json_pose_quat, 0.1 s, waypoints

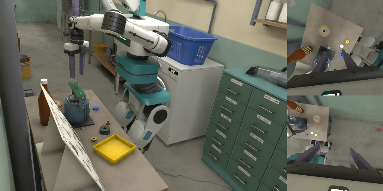R 340 -279 1205, 0 0 -100, 0 -100 0, 128. L 398 25 964, 0 0 -100, -84 -54 0, 57. Base. Camera 699 1192 1432, -47 -77 -43, -87 48 11
{"right": {"position": [0.340, -0.279, 1.205], "rotation": [0.001, -1.000, 0.001, 0.000], "gripper": 0.128}, "left": {"position": [0.398, 0.025, 0.964], "rotation": [0.001, 0.876, -0.482, 0.001], "gripper": 0.057}, "base": [0.000, 0.000, 0.000]}

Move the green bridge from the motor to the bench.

{"right": {"position": [0.341, -0.277, 1.206]}, "left": {"position": [0.414, 0.052, 0.992], "rotation": [-0.001, 0.836, -0.549, -0.001]}, "base": [0.001, 0.000, 0.000]}
